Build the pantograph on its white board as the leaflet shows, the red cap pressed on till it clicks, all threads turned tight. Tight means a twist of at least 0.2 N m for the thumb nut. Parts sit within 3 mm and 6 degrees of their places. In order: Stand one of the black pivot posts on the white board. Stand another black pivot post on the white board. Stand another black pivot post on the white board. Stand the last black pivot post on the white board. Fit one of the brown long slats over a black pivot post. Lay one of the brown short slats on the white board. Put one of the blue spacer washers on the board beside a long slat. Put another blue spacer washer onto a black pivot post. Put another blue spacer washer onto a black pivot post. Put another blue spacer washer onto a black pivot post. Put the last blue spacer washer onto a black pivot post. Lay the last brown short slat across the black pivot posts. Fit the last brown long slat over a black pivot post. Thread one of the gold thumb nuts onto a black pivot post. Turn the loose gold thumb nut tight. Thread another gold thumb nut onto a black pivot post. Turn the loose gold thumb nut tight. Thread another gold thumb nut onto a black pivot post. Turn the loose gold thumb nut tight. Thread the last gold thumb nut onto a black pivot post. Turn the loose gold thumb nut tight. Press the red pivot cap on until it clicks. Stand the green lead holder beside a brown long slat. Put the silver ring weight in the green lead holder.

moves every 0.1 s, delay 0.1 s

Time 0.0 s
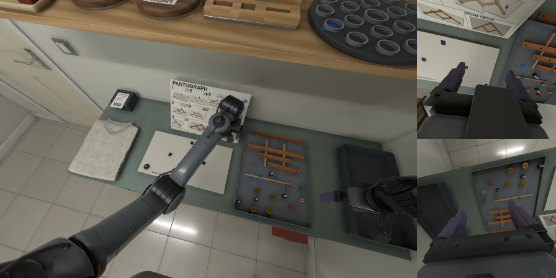C565 R608643256500600500403500523094e628530199 L520669333500600500597500477094e466631263

hold
B500501504
B499503513
B498506525
B497508538
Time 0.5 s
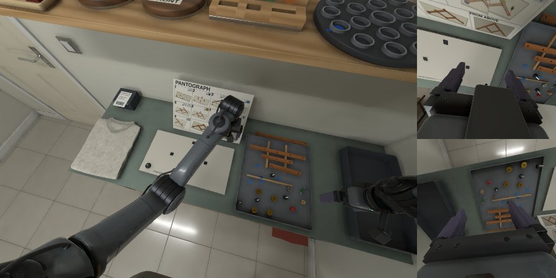C564 R609643257500600500402500521094e631531199 L520669333500600500598500479094e468631261

B496511549
B495513559
B494514566
B493515571
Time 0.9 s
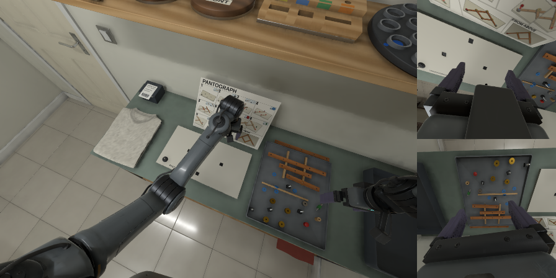C564 R606644262500600500402500520094e628531202 L516670337500600500598500480094e467632265

B493516573
B493516574
B493516572
B494515568
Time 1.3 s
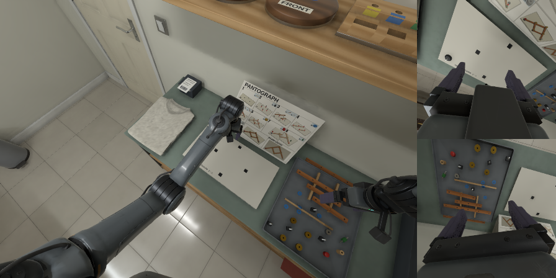C565 R606643261500600500402500520094e629530201 L516669335500600500598500480094e467631263

B495513562
B495512555
B496510545
B497507533
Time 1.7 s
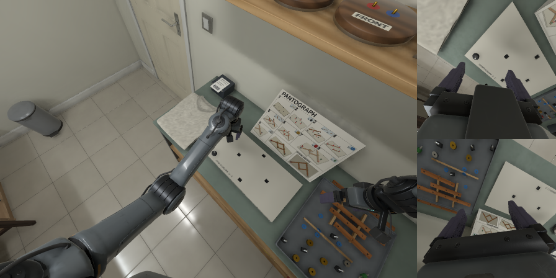C565 R606643257500600500402500522094e627529198 L517668333500600500598500479094e466630262

B498504520
B499502508
hold
hold
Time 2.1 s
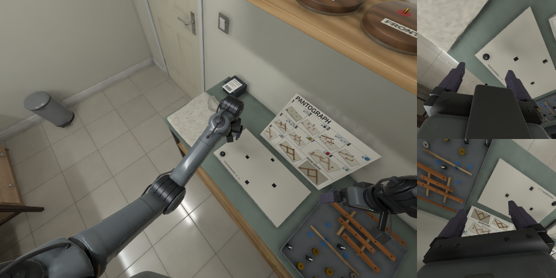C565 R607644259500600500403500522094e627531202 L519670336500600500597500478094e466632265

hold
hold
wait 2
R500501500
R500504501501499501500e503506497
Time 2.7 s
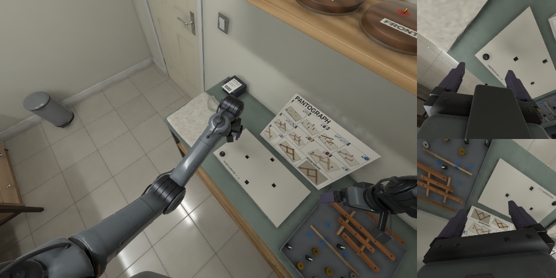C565 R607644259500600500403500522094e627531202 L519670336500600500597500478094e465632265

R499506501502499501500e506512495
R499508501502499501500e508516493
R499511502503499502500e509520492
R500514502503499502500e511525489
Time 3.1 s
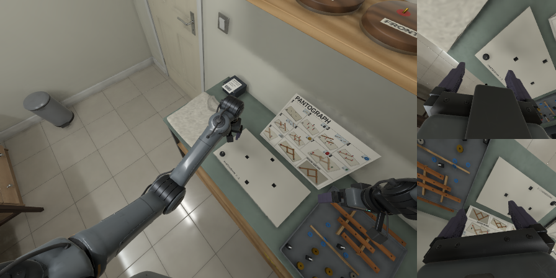C565 R607647260498600503402498521094e630536200 L519670336500600500598500478094e465632265

R500515501504499502500e511529486
R500517499504499502500e510532483
R501519499505499502500e508535482
R502521497505499502500e507540477
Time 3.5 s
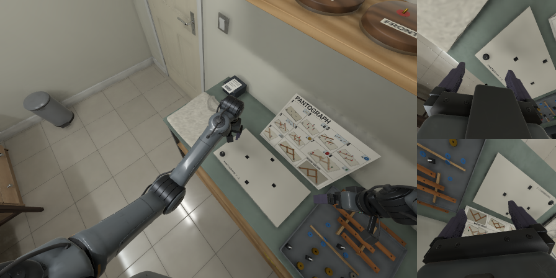C565 R607655260495599509402493519094e634548195 L519670336500600500598500478094e465632265

R503522495504500502500e505540476
R504523492504501501500e501542474
R505525489503502500500e498543470
R506526486503502500500e494545469
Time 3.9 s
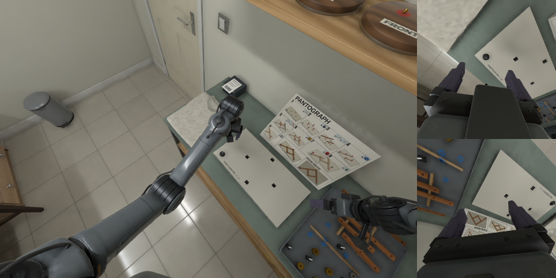C565 R609665257493599515402490519094e636566184 L519670336500600500597500478094e465632265

R506526482502502499500e490543467
R507527477501503498500e486540466
R506527475500504498500e482539467
R505528471498504499500e479537467
